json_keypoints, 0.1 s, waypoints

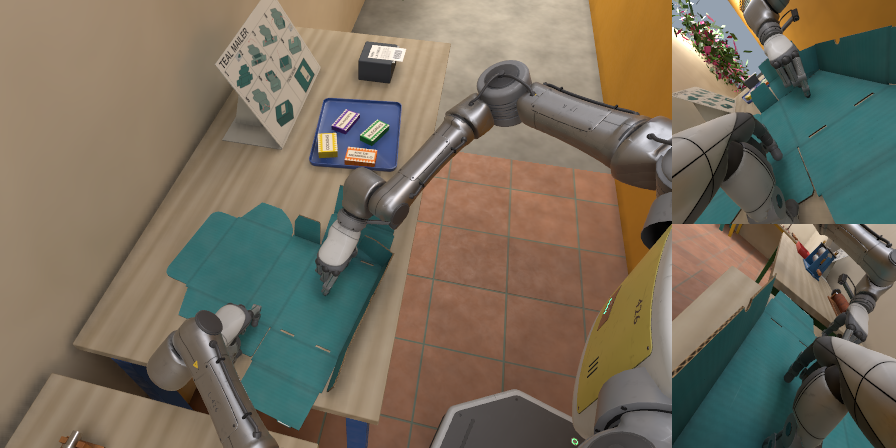R 609 -44 18, 12 1 -99, 4 100 1, 50, tips 11 4 134, 15 92 135, 7 47 76, -11 44 68. L 698 176 12, 2 -20 -98, -11 97 -20, 35, tips 14 -13 123, 17 -82 123, 7 -47 80, -11 -44 72. Base. Camera 283 445 957, 34 -52 -78, -86 -52 -3
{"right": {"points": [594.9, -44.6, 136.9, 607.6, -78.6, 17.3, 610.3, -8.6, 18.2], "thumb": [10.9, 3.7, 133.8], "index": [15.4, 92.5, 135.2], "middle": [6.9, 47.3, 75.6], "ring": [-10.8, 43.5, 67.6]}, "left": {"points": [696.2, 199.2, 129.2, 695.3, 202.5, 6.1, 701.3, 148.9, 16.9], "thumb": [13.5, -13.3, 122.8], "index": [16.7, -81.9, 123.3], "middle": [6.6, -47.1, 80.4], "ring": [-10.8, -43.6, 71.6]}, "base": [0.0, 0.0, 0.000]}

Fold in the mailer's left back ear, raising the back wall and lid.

{"right": {"points": [596.1, -45.8, 118.3, 607.6, -74.2, -0.9, 609.8, -19.3, -1.1], "thumb": [10.9, 11.0, 134.7], "index": [16.3, 91.0, 135.9], "middle": [6.9, 47.4, 71.5], "ring": [-10.8, 44.0, 64.1]}, "left": {"points": [699.3, 186.0, 138.3, 698.7, 190.2, 16.7, 702.6, 150.8, 21.9], "thumb": [16.0, -26.9, 121.6], "index": [16.7, -82.1, 123.4], "middle": [6.6, -47.1, 80.1], "ring": [-10.9, -43.6, 71.2]}}
